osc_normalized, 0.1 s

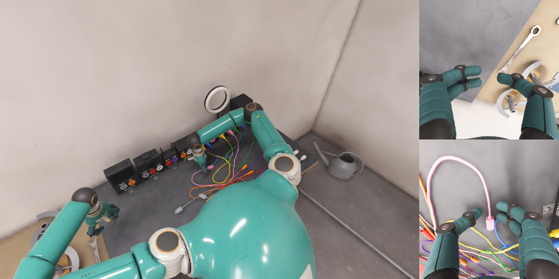R 465 -116 22, 1 -13 -99, 96 -28 5, 26, tips 0 -22 146, 12 21 147, -12 21 147. L 378 396 146, 11 6 -99, -42 91 1, 24, tips 0 21 130, 12 -20 131, -12 -20 131. Base. Camera -185 217 994, 60 -35 -72, -56 -83 -6

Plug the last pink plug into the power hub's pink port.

[0.000, -0.005, -0.004, 0.000, 0.000, 0.000, 0.58, 0.000, 0.000, 0.000, 0.000, 0.000, 0.000, 0.000, 0.000, 0.000, 0.000, 0.000, 0.000, 0.000, 0.000, 0.000, 0.61, 0.000, 0.000, 0.000, 0.000, 0.000, 0.000, 0.000, 0.000, 0.000, 0.000, 0.000, 0.000]
